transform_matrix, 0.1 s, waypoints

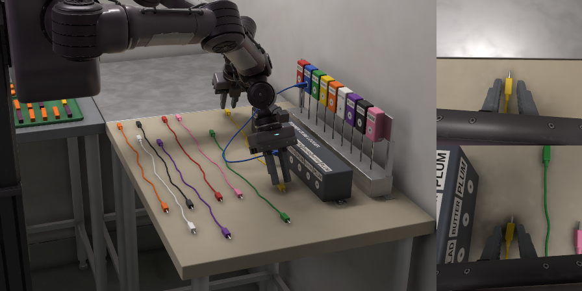R 551 -130 27, 7 -47 -88, -99 -15 0, 23. L 603 382 35, 4 47 -88, 100 -9 0, 23. Base. Camera -126 -1575 812, 31 86 -40, 94 -33 0
right matrix: 0.135 -0.988 0.070 0.551 -0.871 -0.152 -0.468 -0.130 0.473 0.003 -0.881 0.027; gripper: 0.023
left matrix: 0.081 0.996 0.038 0.603 0.880 -0.090 0.467 0.382 0.469 -0.004 -0.883 0.035; gripper: 0.023
base: 0.000 0.000 0.000

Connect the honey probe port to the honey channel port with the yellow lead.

right matrix: 0.132 -0.989 0.070 0.551 -0.871 -0.150 -0.467 -0.130 0.472 0.001 -0.881 0.019
left matrix: 0.074 0.996 0.042 0.603 0.880 -0.085 0.467 0.382 0.469 0.003 -0.883 0.021
